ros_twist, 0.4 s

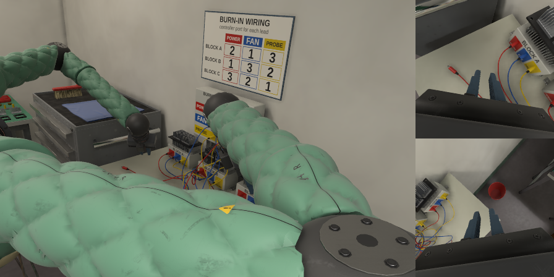R 595 -402 1089, 35 -24 -91, -57 -82 0, 20. L 684 243 901, 39 41 -82, 73 -69 0, 20. Base. Camera 69 -782 1476, 64 66 -39, 74 -67 6

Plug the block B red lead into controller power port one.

right_twist: {linear: {x: 0.000, y: -0.001, z: 0.000}, angular: {x: 0.00, y: 0.00, z: 0.00}}
right_gripper: {position: 0.020}
left_twist: {linear: {x: -0.141, y: -0.052, z: -0.018}, angular: {x: 0.01, y: -0.02, z: 0.99}}
left_gripper: {position: 0.020}
cmd_vel: {linear: {x: 0.000, y: 0.000}, angular: {z: 0.000}}
